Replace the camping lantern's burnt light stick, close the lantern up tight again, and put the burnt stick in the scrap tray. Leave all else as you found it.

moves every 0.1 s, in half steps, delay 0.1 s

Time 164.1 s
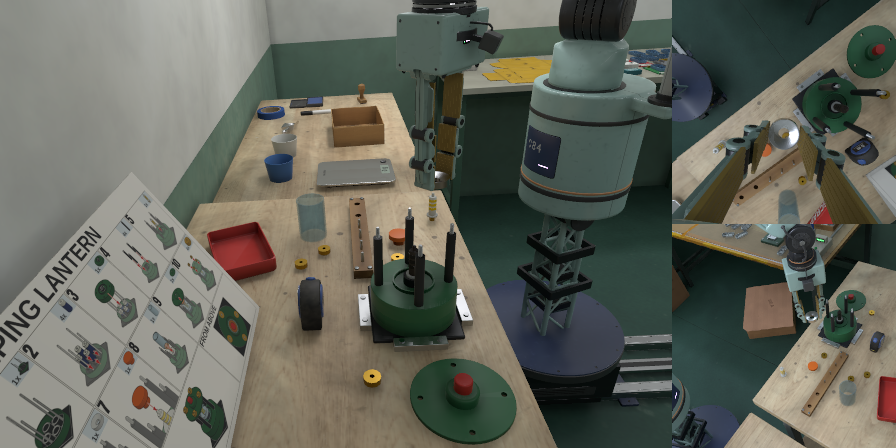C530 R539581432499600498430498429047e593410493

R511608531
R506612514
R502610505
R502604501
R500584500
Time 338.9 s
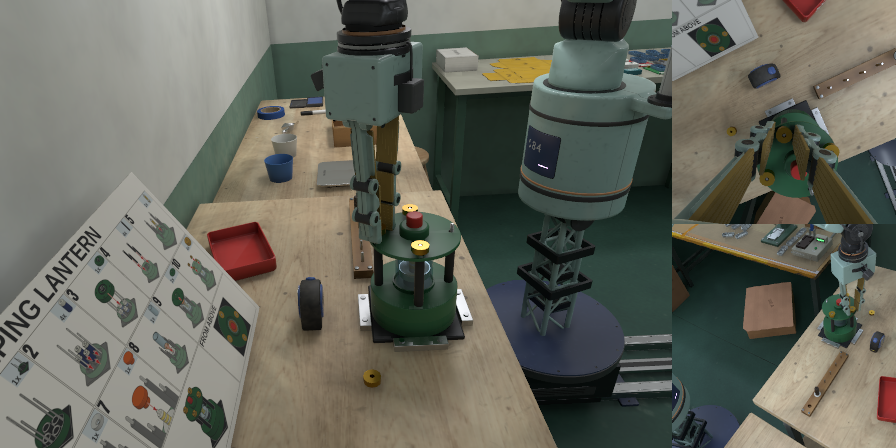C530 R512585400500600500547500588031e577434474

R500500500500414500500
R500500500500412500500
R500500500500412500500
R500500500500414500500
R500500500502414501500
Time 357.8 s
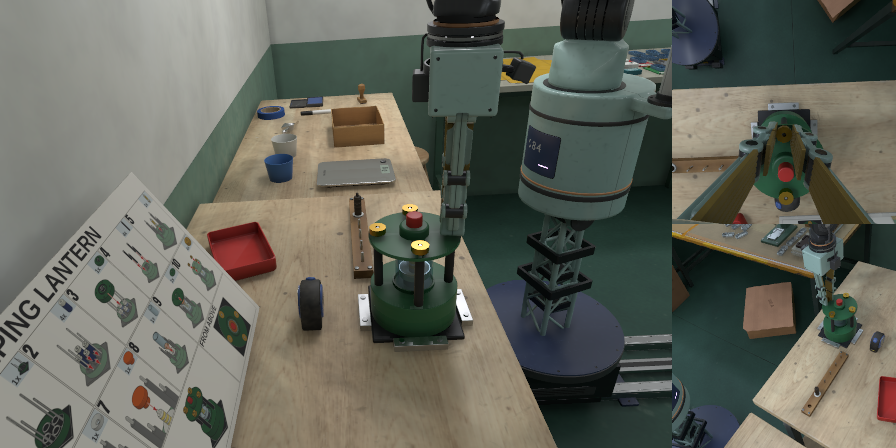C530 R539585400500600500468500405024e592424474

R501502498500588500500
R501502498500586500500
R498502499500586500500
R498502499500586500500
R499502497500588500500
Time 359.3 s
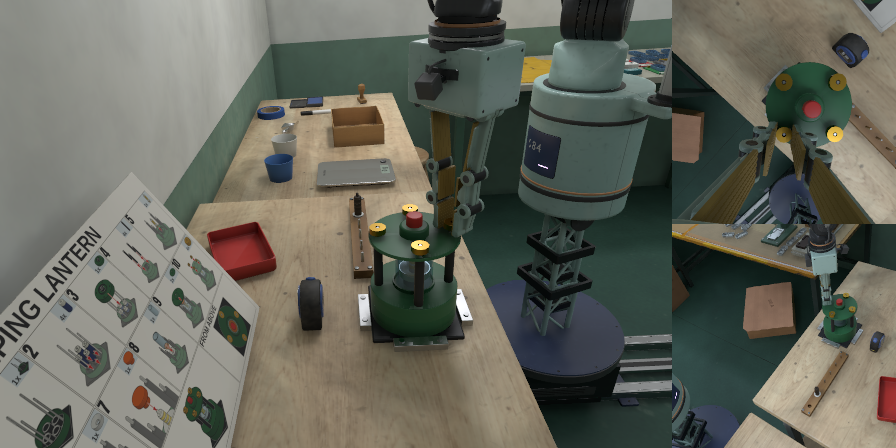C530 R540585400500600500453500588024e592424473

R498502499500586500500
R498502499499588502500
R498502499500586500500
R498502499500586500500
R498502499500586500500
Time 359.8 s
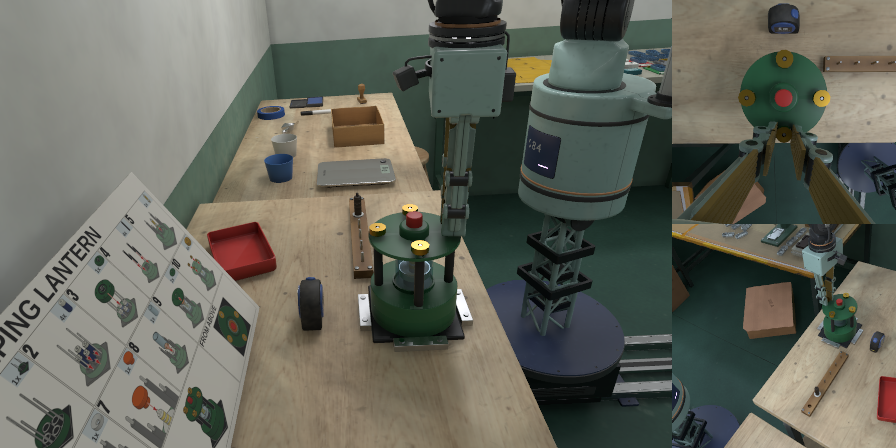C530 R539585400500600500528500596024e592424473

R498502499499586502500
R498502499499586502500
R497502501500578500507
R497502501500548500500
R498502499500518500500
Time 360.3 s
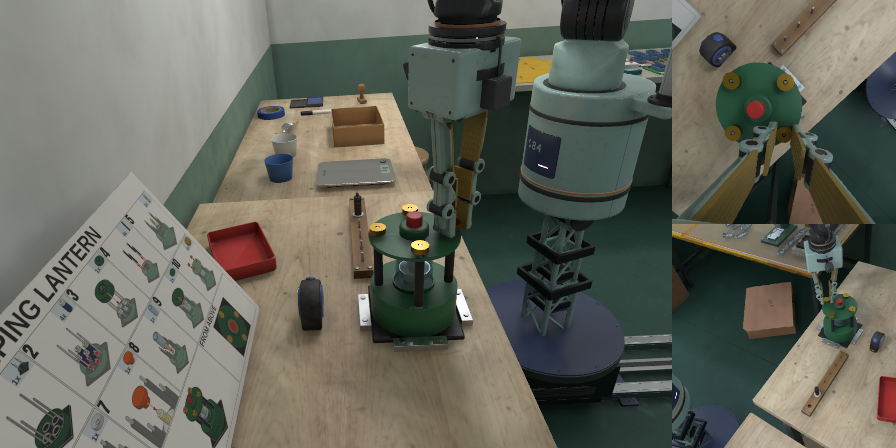C530 R539585400500600501585500553029e592424473

hold
R500500500500492500500
R500500500500462500500
R502500501498432499500
R502500501500416500500
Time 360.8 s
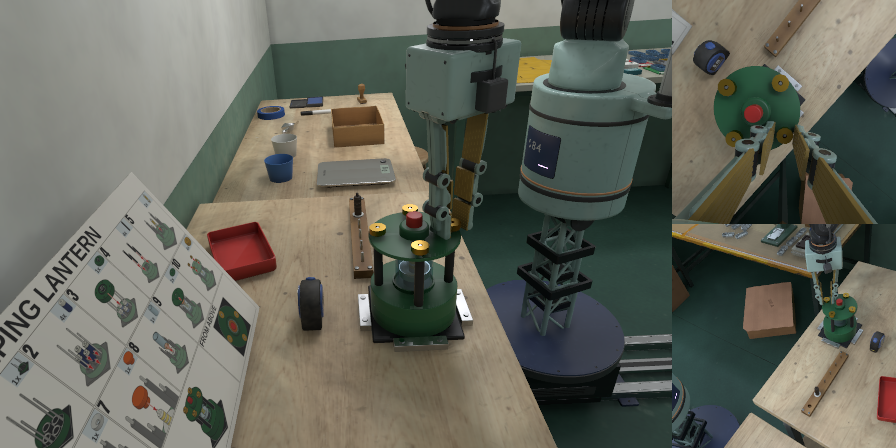C530 R539585400500600500577500564031e592424473

R499498502500414500500
R498498499500414500500
R500500500500416500500
R500500500500416500500
R501500498500414500500
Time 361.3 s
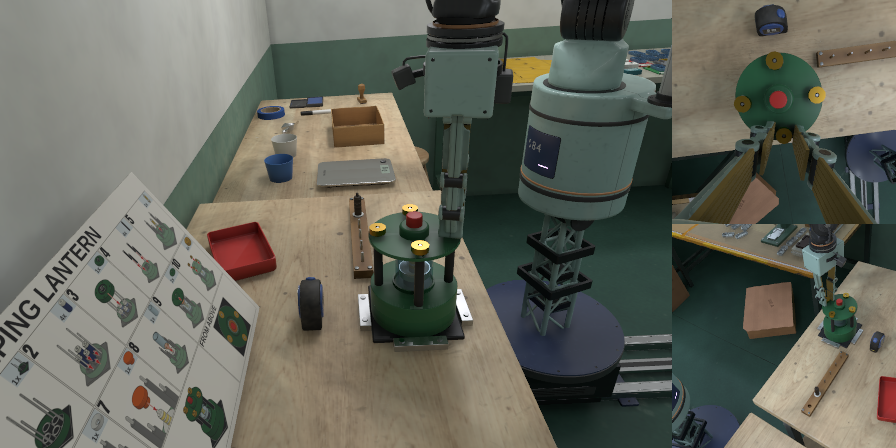C530 R539585400500600500519500598031e592424473

R500500500500414500500
R500500500500414500500
R500500500500416500500
R500500500500416500500
R500500500500416500500
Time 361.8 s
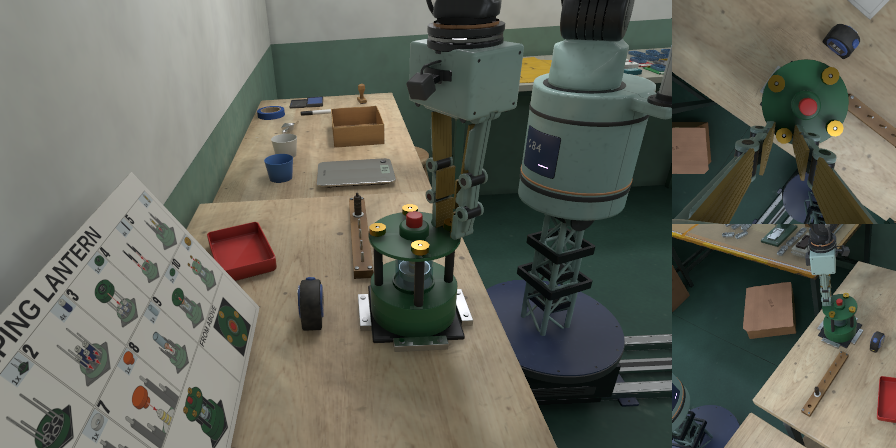C530 R539585400500600500445500584031e592424473

R500500500500416500500
R500500500500414500500
R500500500500414500500
R500500500500414500500
R500498500500416500500
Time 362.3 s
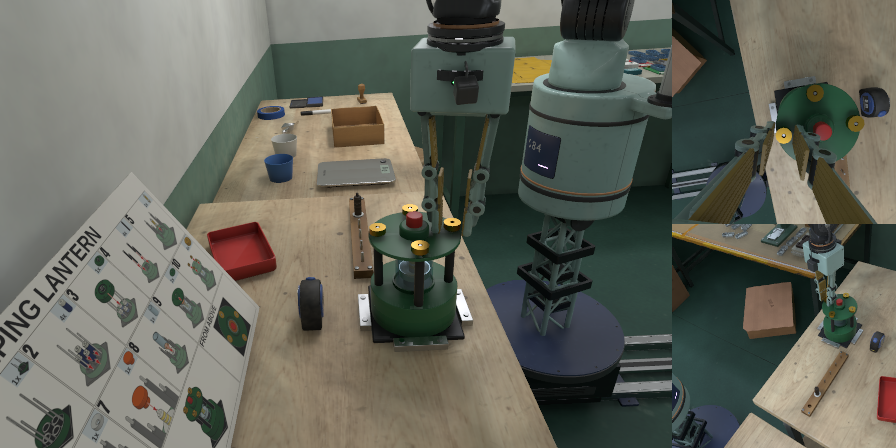C530 R539585400500600500403500522031e592424473

R500498500500416500500
R500500500500416500500
R500500500500414500500
R500500500500414500500
R500500500500416500500
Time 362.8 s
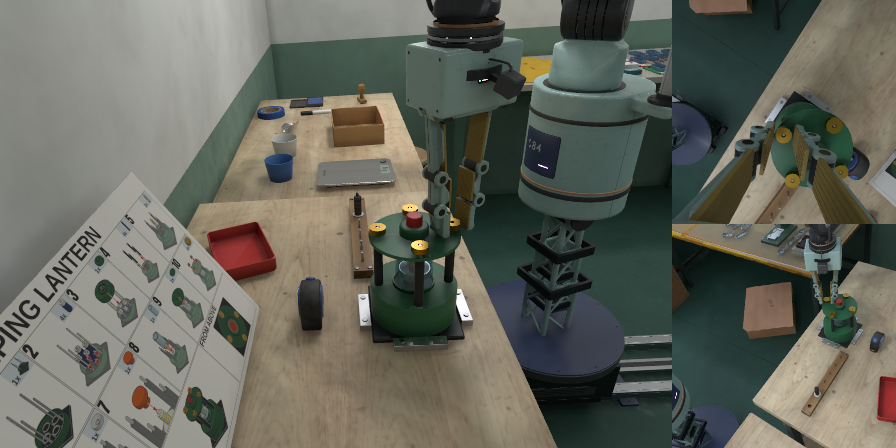C530 R539585400500600500414500449031e592424473

R500500500500416500500
R500500500500416500500
R500500500500414500500
R500500500500414500500
R500500500500414500500
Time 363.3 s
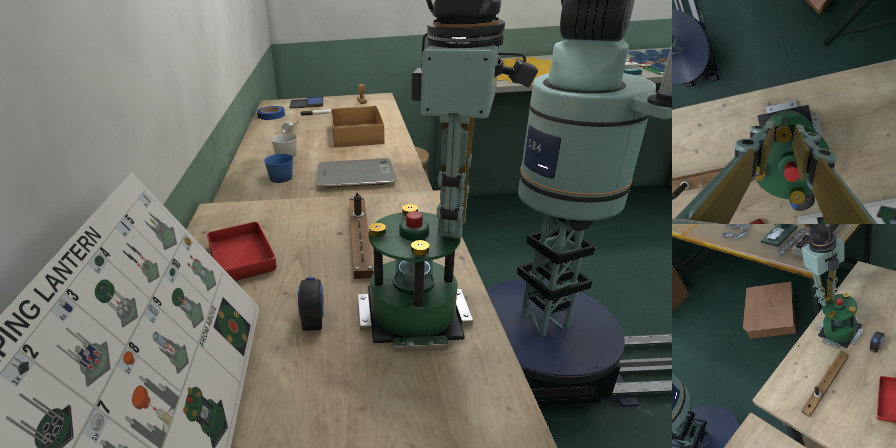C530 R539585400500600500481500402031e592424473

R500498500500416500500
R500498500500416500500
R500500500500428500469
R500500500500458500500
hold
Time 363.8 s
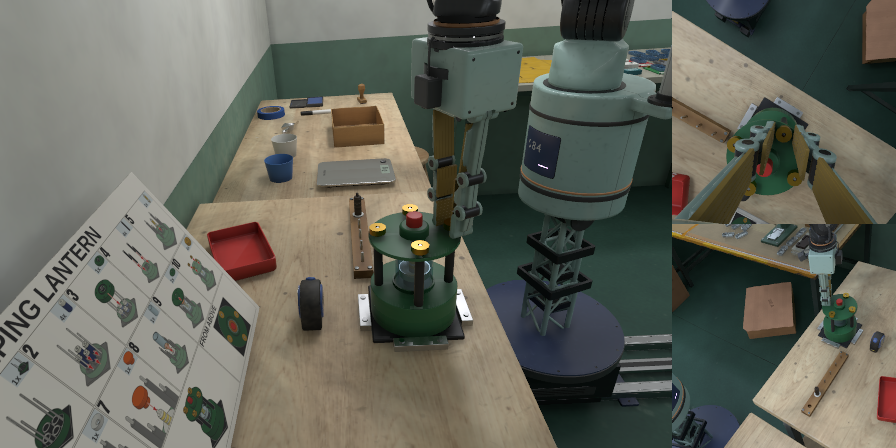C530 R539585400500600500549500413027e592424473

R500500500
hold
hold
hold
hold
R500500500500534500500
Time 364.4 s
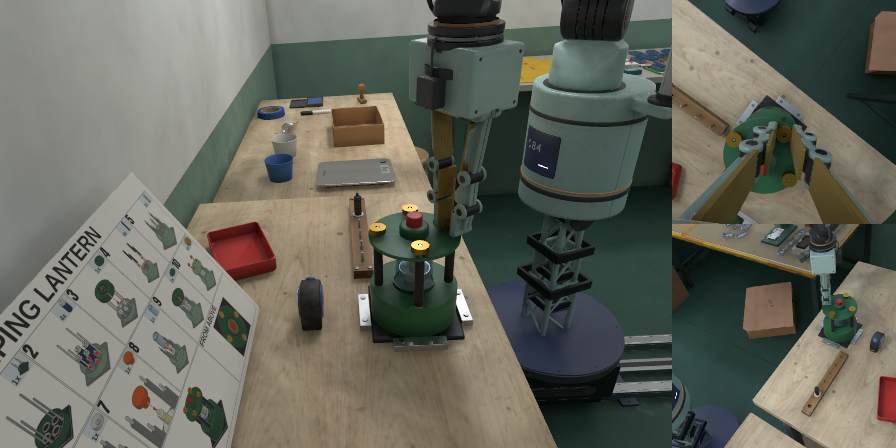C530 R539585400500600500550500414023e592424473

R500500500500570500500
R500500500500586500500
R500500500500586500500
R500500500500586500500
R500500500500586500500
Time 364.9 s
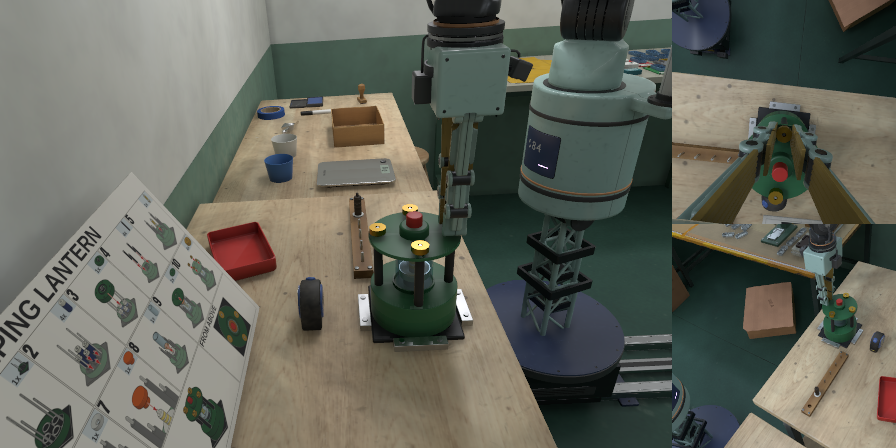C530 R539585400500600500483500401023e592424474

R500500500500586500500
R500500500500586500500
R500500500500586500500
R500500500500586500500
R498500499500586500500
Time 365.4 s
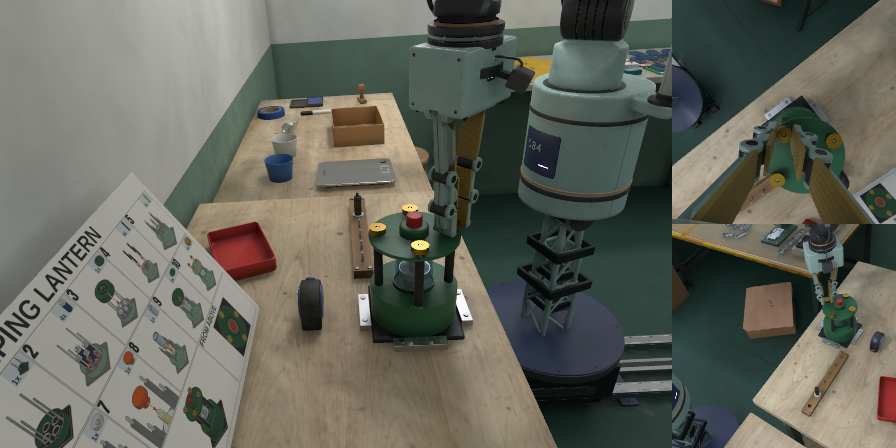C530 R539585400500600500419500441023e592424474

R498500499500586500500
R498500499500586500500
R499500497500586500500
R499500497500586500500
R498500499500586500500
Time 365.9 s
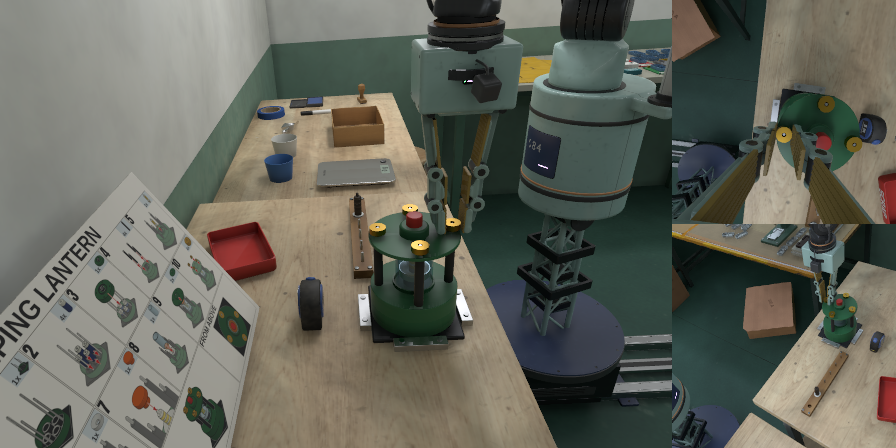C530 R539585400500600500401500515023e592424473

R498500499500586500500
R498500499500586500500
R498500499499586502500
R498500499499586502500
R498500499500586500500
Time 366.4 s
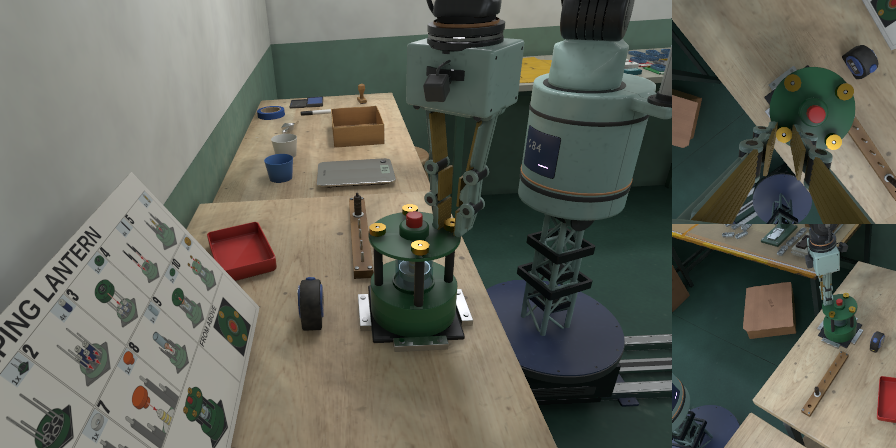C530 R539585400500600500440500580023e592424474

R498500499500586500500
R498502499500588500500
R498502499499586502500
R498502499500586500500
R498502499500586500500
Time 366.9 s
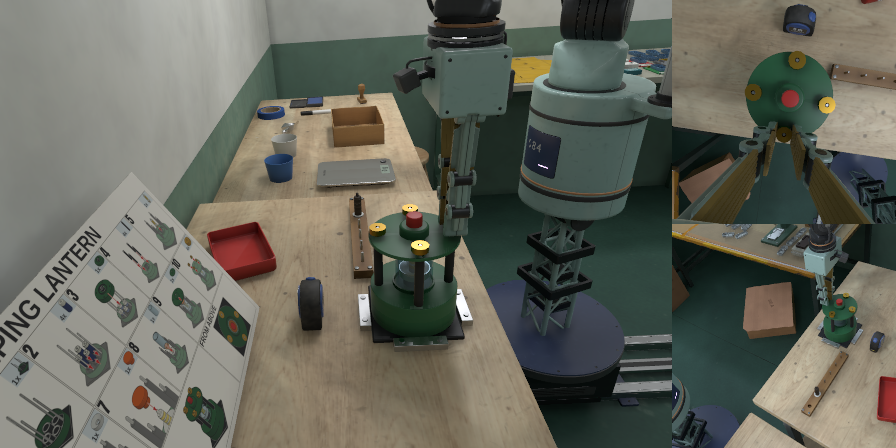C530 R539585400500600500513500599023e592424473

R498502499500586500500
R498502499500586500500
R498502499500586500500
R498502499500586500500
R498502499500586500500
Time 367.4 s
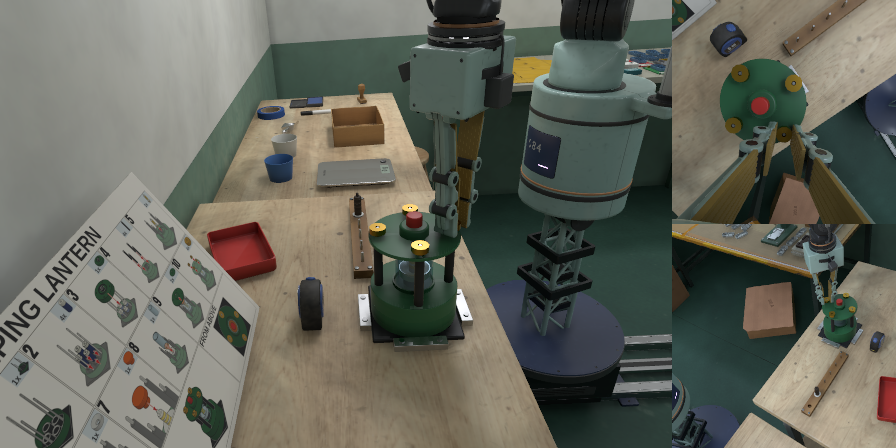C530 R539585400500600500578500562023e592424473

R498502499500578500510
R498502499500548500508
R498502499500518500500
hold
R500500500500492500500
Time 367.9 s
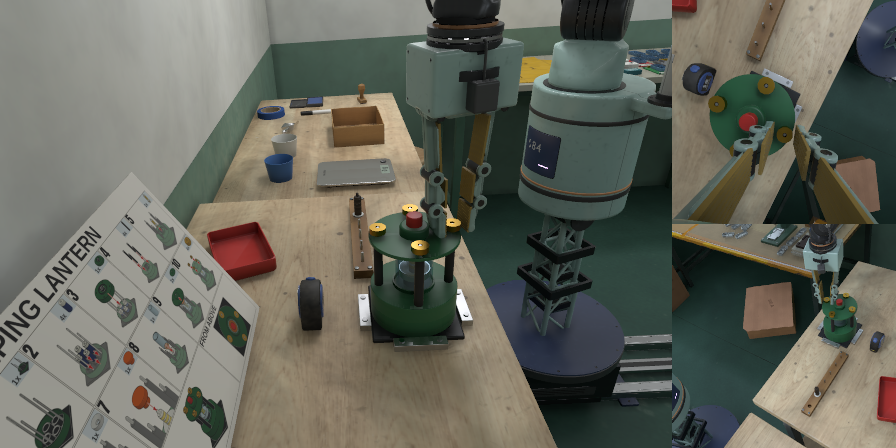C530 R539585400500600500596500529032e592424473

R502498501500462500500
R500498500500432500500
R500500500500416500500
R500500500500414500500
R500500500500414500500
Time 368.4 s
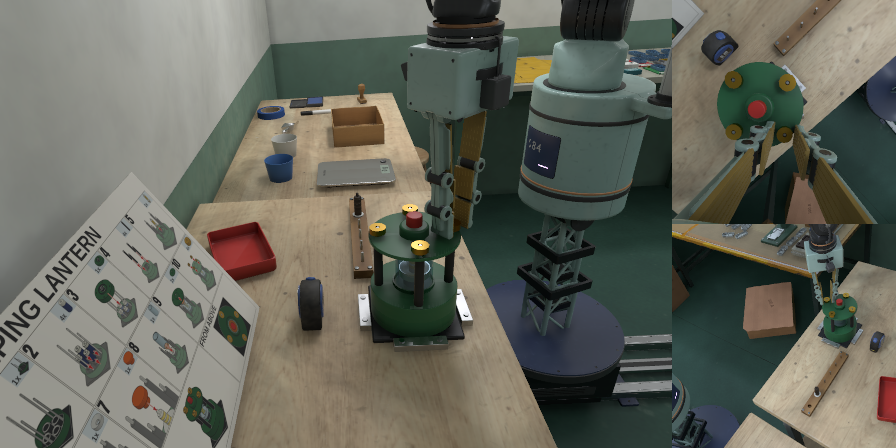C530 R539585400500600500572500570032e592424473

R500500500500414500500
R500500500500414500500
R500500500500416500500
R500500500500416500500
R500500500500416500500
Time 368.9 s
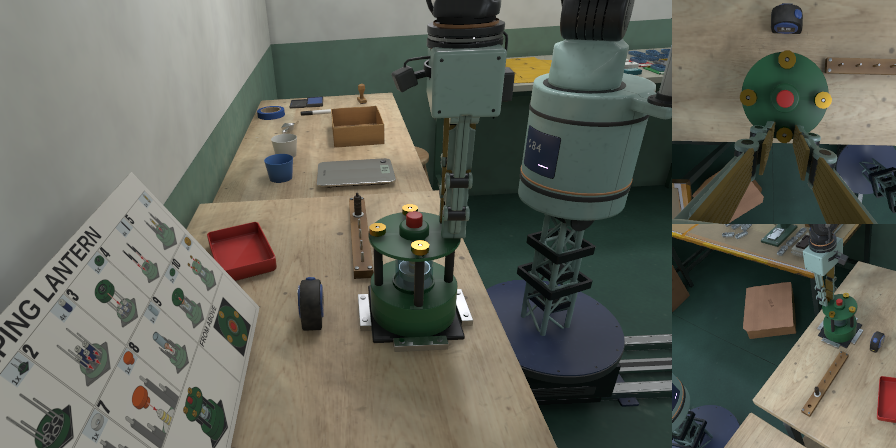C530 R539585400500600500496500600032e592424473

R500502500500414500500
R499500502500414500500
R500500500500414500500
R500500500500416500500
R500500500500416500500
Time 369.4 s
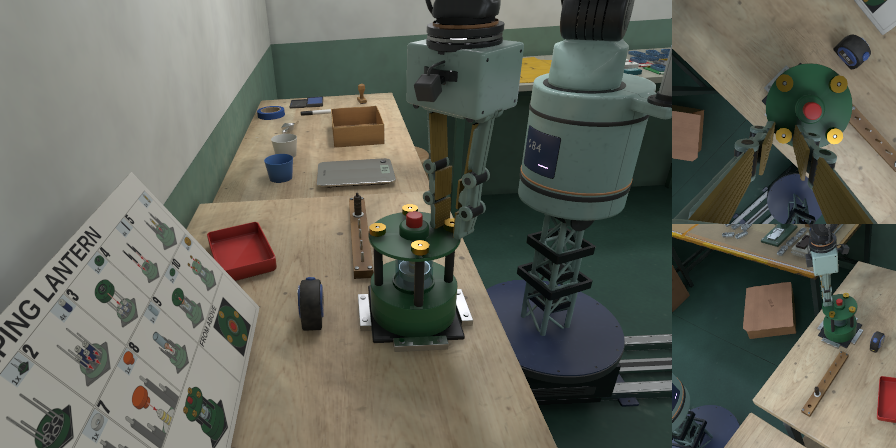C530 R539585400500600500433500574032e592424473

R500500500500416500500
R500500500500416500500
R500500500500416500500
R500500500500414500500
R500500500500414500500
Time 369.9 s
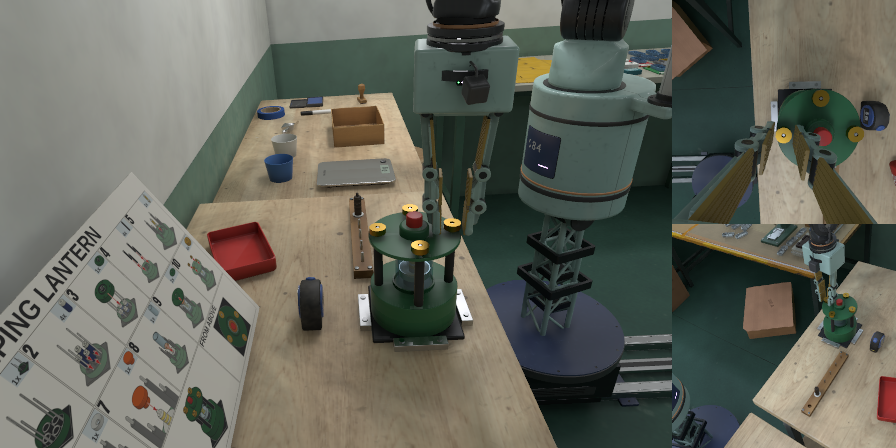C530 R539585400500600500400500500032e592424473

R500500500500416500500
R500500500500416500500
R500500500500416500500
R500500500500414500500
R500500500500414500500
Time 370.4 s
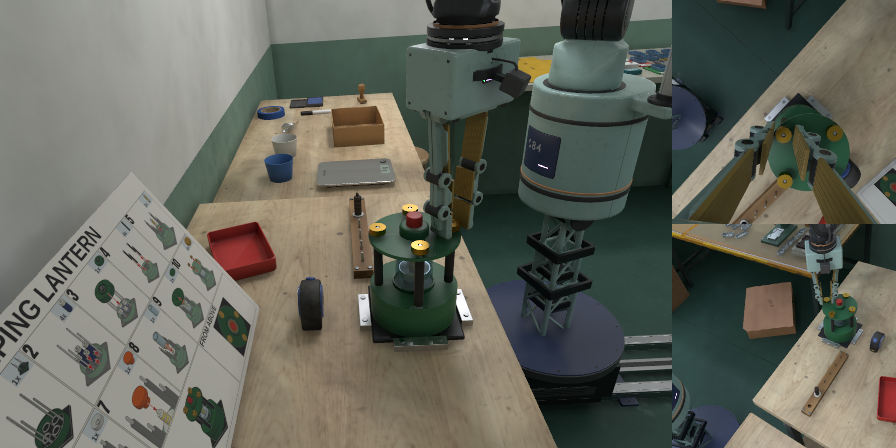C530 R539585400500600500428500430031e592424473

R500500500500416500500
R500500500500416500500
R500500500500416500500
R500500500500414500500
R500500500500414500500
